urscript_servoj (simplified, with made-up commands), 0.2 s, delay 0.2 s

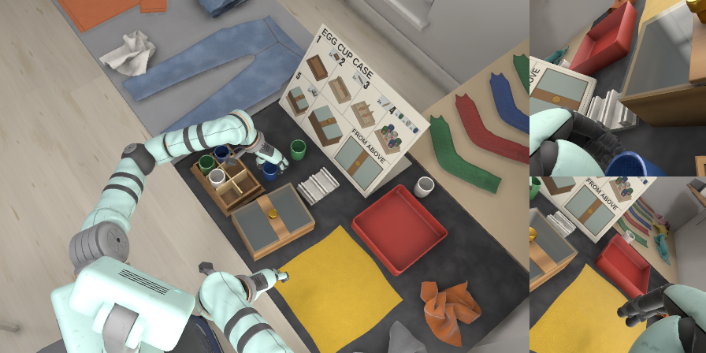R joints 150 44 -96 129 -118 89 -90, 405 9 198, 0 0 -100, 100 0 0, 81, tips 13 -10 103, 18 89 104, 3 90 105. L joints 47 62 -9 95 103 -89 10, 596 325 56, 0 0 -100, -77 64 0, 39, tips 13 -11 105, 18 -62 106, 3 -63 105. Torso joints 119. Base. Camera 312 -190 1228, 20 39 -90, 89 -46 0
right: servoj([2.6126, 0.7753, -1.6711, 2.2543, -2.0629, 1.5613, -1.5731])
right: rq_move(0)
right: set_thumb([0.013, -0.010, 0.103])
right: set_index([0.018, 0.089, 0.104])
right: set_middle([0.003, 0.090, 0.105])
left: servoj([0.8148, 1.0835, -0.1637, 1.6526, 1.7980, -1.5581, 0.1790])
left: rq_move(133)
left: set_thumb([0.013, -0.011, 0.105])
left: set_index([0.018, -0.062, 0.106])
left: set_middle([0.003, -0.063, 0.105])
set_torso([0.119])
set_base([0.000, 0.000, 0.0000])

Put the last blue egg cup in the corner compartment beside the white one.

right: servoj([2.6129, 0.7758, -1.6709, 2.2554, -2.0631, 1.5615, -1.5724])
left: servoj([0.8487, 1.1110, -0.1694, 1.6561, 1.8362, -1.5843, 0.2084])
left: rq_move(179)
left: set_thumb([0.014, -0.025, 0.103])
left: set_index([0.018, -0.051, 0.104])
left: set_middle([0.003, -0.057, 0.104])
